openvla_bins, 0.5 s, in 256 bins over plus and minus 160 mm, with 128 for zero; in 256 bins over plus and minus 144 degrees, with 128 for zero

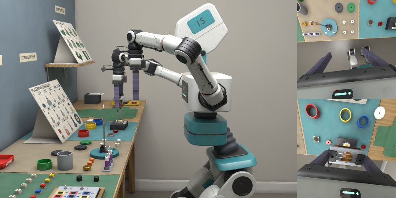R -164 28 2013, 0 99 15, 11 -15 98, 107. L -58 -18 1621, 0 99 16, -5 -16 99, 128. Base. Camera 476, 0 -99 -15

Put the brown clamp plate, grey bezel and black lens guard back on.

127 137 129 128 128 128 202 128 128 128 128 128 128 255 128 128 128
